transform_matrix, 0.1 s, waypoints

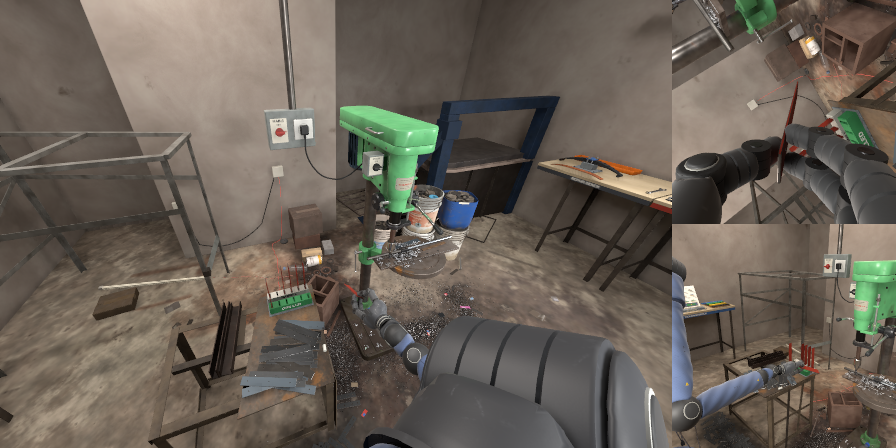R 577 -673 242, 89 -35 -27, 2 64 -77, 0, tips 0 -10 176, 15 9 177, -15 9 177. Base. Head -45 32. Camera 114 -72 1084, 60 -60 -53, -71 -71 0
matrix: -0.446 0.021 0.895 0.577 -0.681 0.640 -0.355 -0.673 -0.581 -0.768 -0.271 0.242; gripper: 0.000; thumb: 0.000 -0.010 0.176; index: 0.015 0.009 0.177; middle: -0.015 0.009 0.177
base: 0.000 0.000 0.000
head: -0.786 0.558

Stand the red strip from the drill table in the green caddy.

matrix: -0.569 0.044 0.821 0.651 -0.453 0.816 -0.358 -0.600 -0.686 -0.576 -0.445 0.253; thumb: 0.000 0.016 0.160; index: 0.015 -0.013 0.166; middle: -0.015 -0.013 0.166
base: 0.000 0.000 0.001
head: -0.784 0.557
